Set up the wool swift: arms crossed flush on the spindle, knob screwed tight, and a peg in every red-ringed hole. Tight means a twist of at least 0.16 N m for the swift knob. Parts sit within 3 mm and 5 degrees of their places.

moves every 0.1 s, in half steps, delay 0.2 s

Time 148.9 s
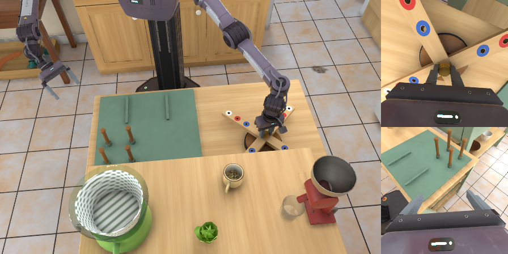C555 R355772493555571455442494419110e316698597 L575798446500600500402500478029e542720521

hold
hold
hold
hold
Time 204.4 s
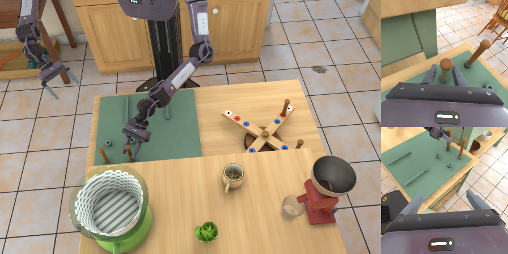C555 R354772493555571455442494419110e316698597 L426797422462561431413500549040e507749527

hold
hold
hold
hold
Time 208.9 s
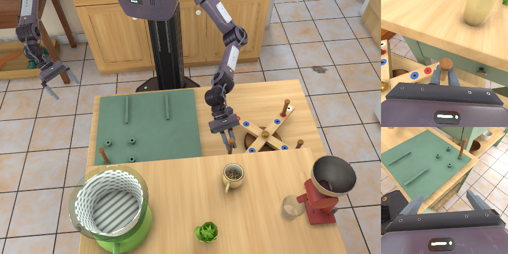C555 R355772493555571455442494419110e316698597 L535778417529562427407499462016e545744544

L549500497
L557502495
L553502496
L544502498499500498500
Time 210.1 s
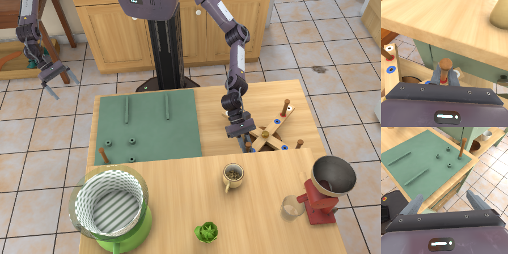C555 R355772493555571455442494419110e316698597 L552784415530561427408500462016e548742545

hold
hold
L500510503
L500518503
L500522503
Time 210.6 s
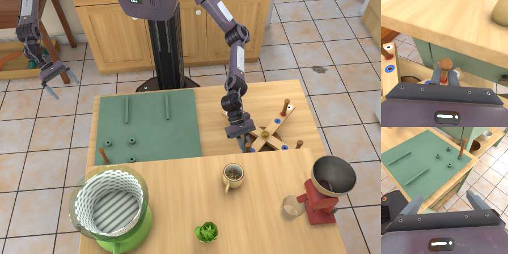C555 R355772493555571455442494419110e316698597 L552785415530561427407500462016e548742545

L501524502
L501524502503500500500
L501522502
L500514503500500500500
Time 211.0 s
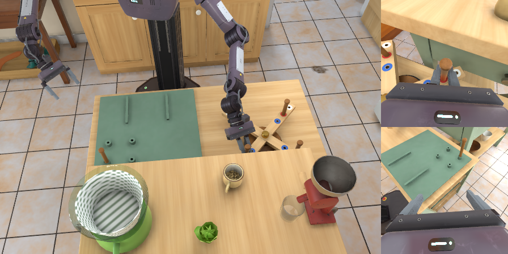C555 R355772493555571455442494419110e316698597 L552788415530561427408500462016e547742544

L500502503
L500496503
L500492503500500500528
L500490503
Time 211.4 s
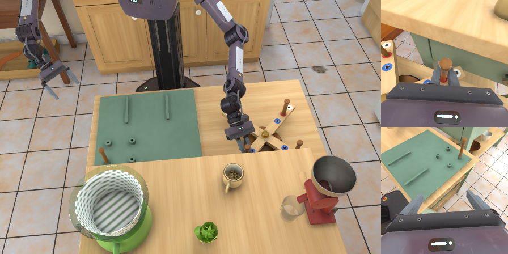C555 R354772493555571455442494419110e316698597 L551788415531560426408500462016e547742544

hold
hold
hold
L501498502
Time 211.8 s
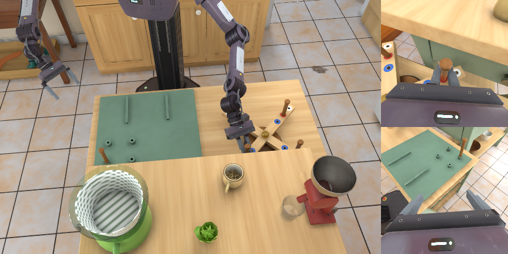C555 R355772493555571455442494419110e316698597 L551787415531560427408501462016e548742545

hold
hold
hold
hold
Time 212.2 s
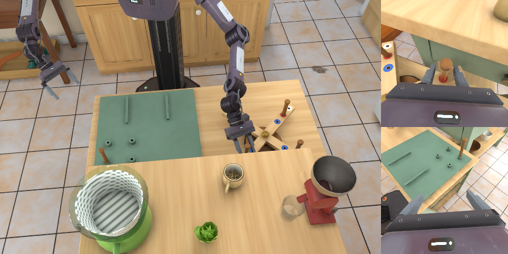C555 R355772493555571455442494419110e316698597 L552787415531560427408500462044e548742545

L494490518
L485482532500500500503
L472474548500502500500
L454470555500506500500
L426480541500512500500e504508525
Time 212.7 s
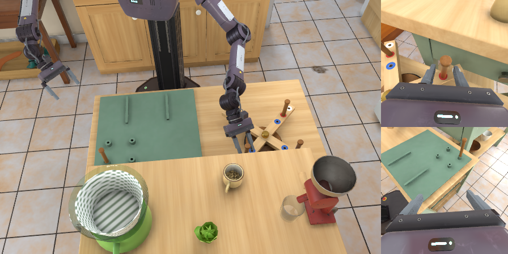C555 R355772493555571455442494419110e316698597 L550785419531560427408500462044e550742548

L403494523500518500500e489516506
L394504508501522502500
L392508502503522500500
L392506502502522499500
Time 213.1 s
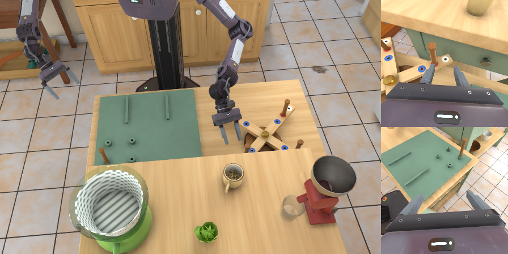C555 R355772493555571455442494419110e316698597 L534781427524560424405500470047e552743554

L393506504500522500500
L393506504500522500500e467518481
L393506504500524500500
L393508504501524502500
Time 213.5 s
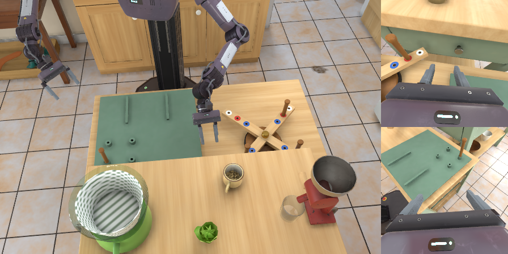C555 R355772493555571455442494419110e316698597 L510783427511561422401501486047e548745550

L394508502501522502500
L394508502500522500500
L394506505500522500500e453514473
L394506505501522502500e449516474
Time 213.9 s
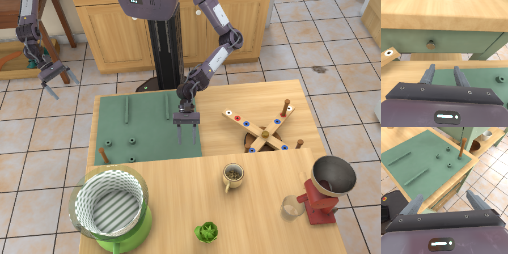C555 R355772493555571455442494419110e316698597 L486785428497562422400501504047e540749545

L394506505501524502500e449512472
L396506504500524500500e448508470
L394506505500522500500e443504471
L394506505501522502500e441502471
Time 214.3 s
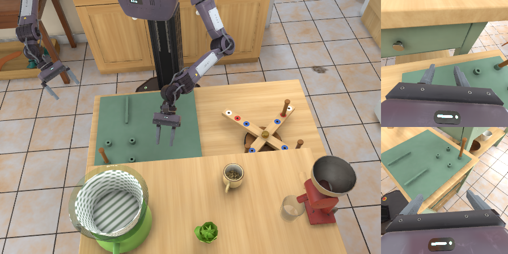C555 R354772493555571455442494419110e316698597 L462787428484563424402501521047e530751539

L397506506501522502500e439498469
L395508507500522500500e436496472
L397506506500522500500e433492471
L403504506501522502500e435490473
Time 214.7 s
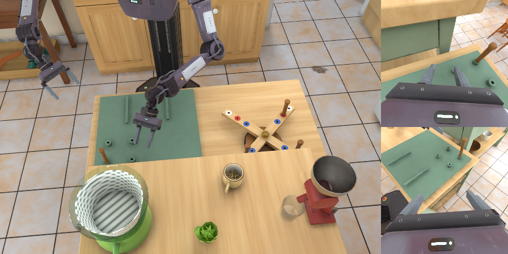C555 R354772493555571455442494419110e316698597 L438789429471563428407500537047e518752533

L413504506501520502500e437488476
L430504505500516500500
L447502504500512500500
L460502504501508502500
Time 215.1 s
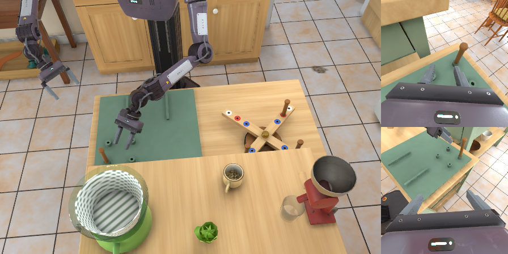C555 R354772493555571455442494419110e316698597 L416790430460563434415500552047e504750528

L471500502500506500500
L484498502500504500500
hold
hold
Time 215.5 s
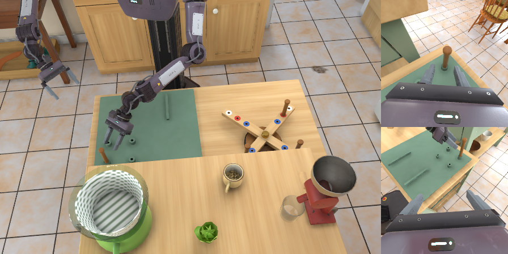C555 R354772493555571455442494419110e316698597 L406791430455564437419500558047e497748525

hold
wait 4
L504498502
L506498501
hold
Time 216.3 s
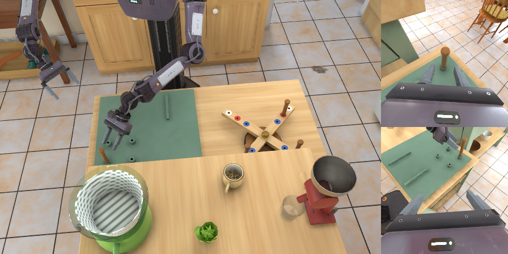C555 R354772493555571455442494419110e316698597 L405791430455564438419500559047e497747525

hold
hold
L494506489500500500493
L483514475
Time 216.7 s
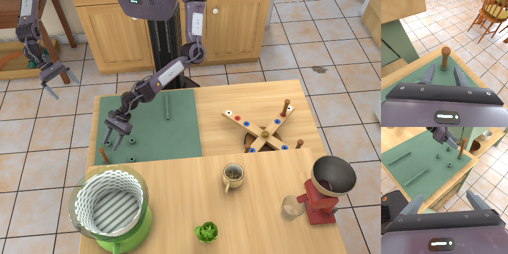C555 R354772493555571455442494419110e316698597 L405791430455564438419500558047e497747525

L475520466
L476520463
L482514474
L490508485
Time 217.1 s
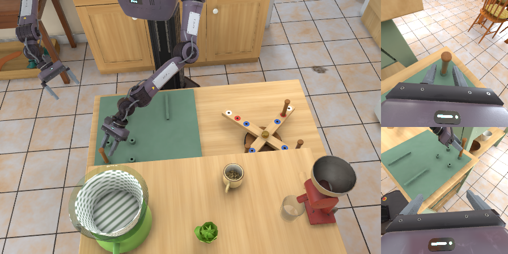C555 R354772493555571455442494419110e316698597 L401795424455564438419500559040e490744522

L498504494
hold
L504498502
L504498502500500500460
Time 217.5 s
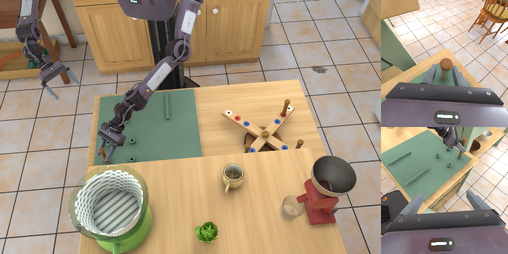C555 R354772493555571455442494419110e316698597 L398797420455564438419500559040e481738520

hold
hold
hold
L502496503
hold
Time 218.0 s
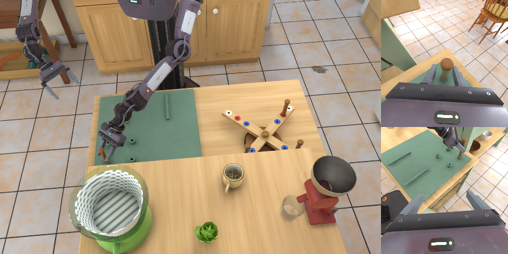C555 R354772493555571455442494419110e316698597 L398798420455564438419500559040e481738520

hold
hold
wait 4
L504496505
hold
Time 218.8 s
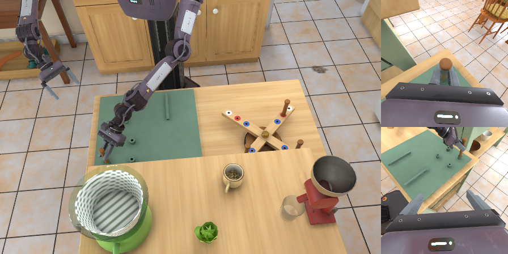C555 R354772493555571455442494419110e316698597 L398798420455564438419500559016e481738520

hold
hold
L504480502
L504460502
L504442502
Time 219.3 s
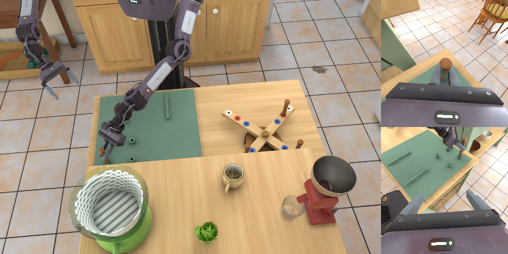C555 R354772493555571455442494419110e316698597 L398797420455564438419500559016e482739520

L509434505e516502498
L536438513500492500500
L567452523500482500500
L589472531500478500500
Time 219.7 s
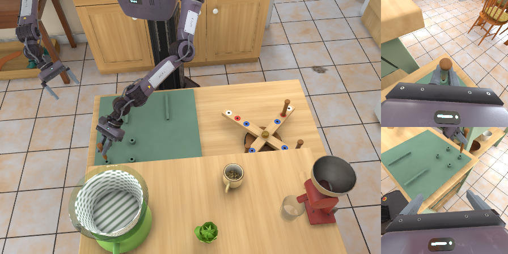C555 R354772493555571455442494419110e316698597 L399786420455564438419500559016e486739519

L603490536500476500500
L607498538500472500500
L606498536500472500500e571526538
L606500536500472500500e568522540
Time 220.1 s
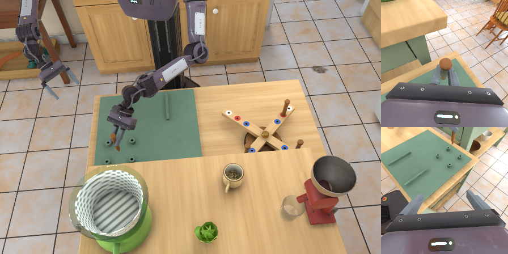C555 R355772493555571455442494419110e316698597 L417779426466564431411500545016e503747525

L607500535500472500500e567512539
L608500536500472500500e568504538
L608500536500472500500e566500537
L607500538500472500500
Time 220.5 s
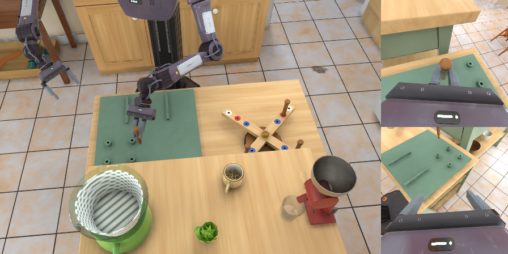C555 R354772493555571455442494419110e316698597 L440779434481564426403500526016e520752534

L607500538500472500500
L608500536500472500500
L610500538500472500500
L610500538500472500500
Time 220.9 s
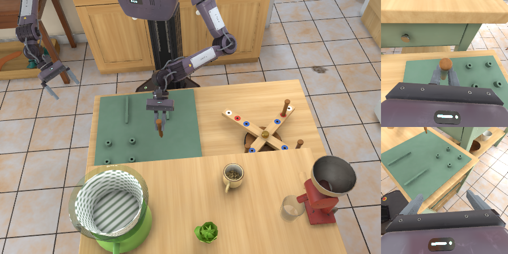C555 R354772493555571455442494419110e316698597 L463779443496564423400500505016e535750543

L608500539500472500500
L607500538500472500500
L607500538502472499500e538482551
L608500539502472499500e534484555
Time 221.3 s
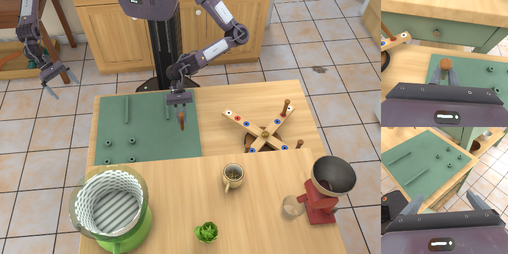C555 R355772493555571455442494419110e316698597 L487779451512564424401500484016e549745552

L606500540500472500500e534480552
L601498537500474500500e527480550
L593498536500476500500e519486549
L578498530499480498500e513490538
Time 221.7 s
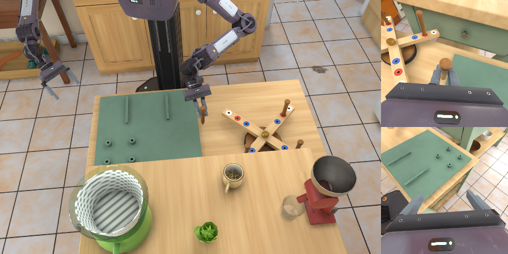C555 R355772493555571455442494419110e316698597 L510779459527564428407500464016e558740564

L559498522500484497500e507494528
L545500518502488499500e503496520
L534500514500492500500e502498516
L517498509
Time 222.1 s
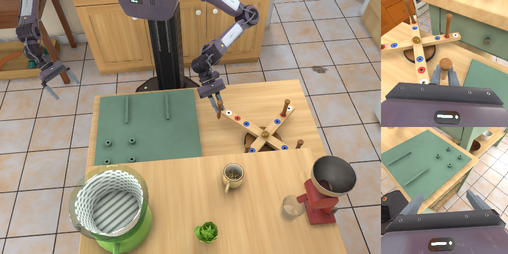C555 R355772493555571455442494419110e316698597 L527778466538564433413500451016e561738574

L505498503500498500500
hold
hold
hold
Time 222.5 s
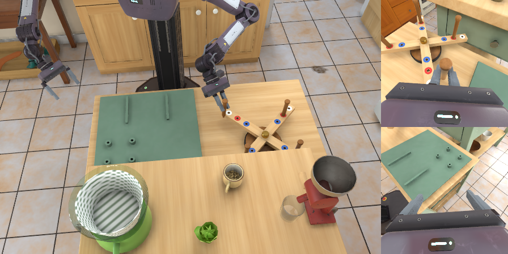C555 R355772493555571455442494419110e316698597 L532778467541564435415500447016e562737577

hold
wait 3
L498500501
hold
hold
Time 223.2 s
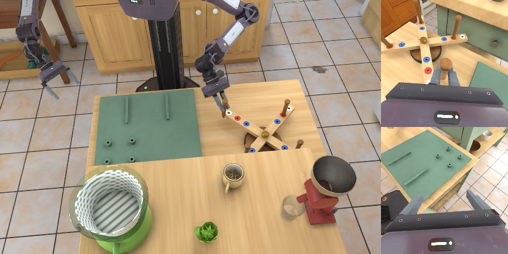C555 R355772493555571455442494419110e316698597 L532779467541564435415501447016e561737577

hold
L517500505
L532502505
L546502507
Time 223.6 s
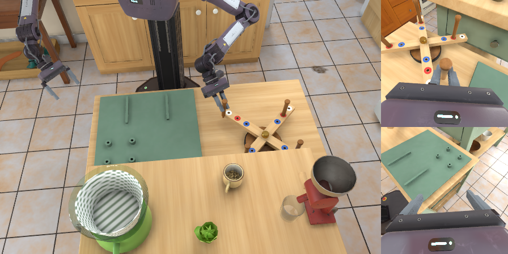C555 R355772493555571455442494419110e316698597 L532779467541564435415501447016e562737576

L556500506
L555502508
L543502506
L528506503
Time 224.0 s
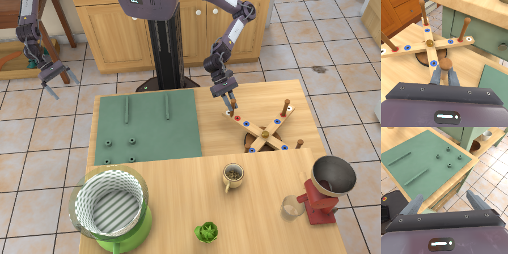C555 R355772493555571455442494419110e316698597 L542779468541565435415500447016e559740585

L515512503
L507516502
L501518502
L501518502e507494492
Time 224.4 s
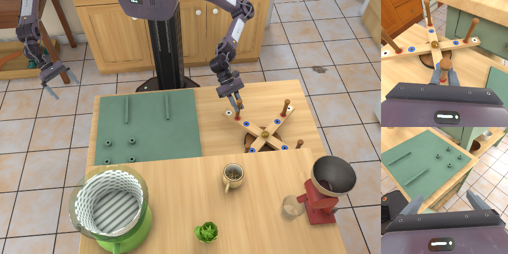C555 R355772493555571455442494419110e316698597 L548782469541564435415501447016e558741589

L501516502e503496495
L500510503e501500494
Le500500497
hold
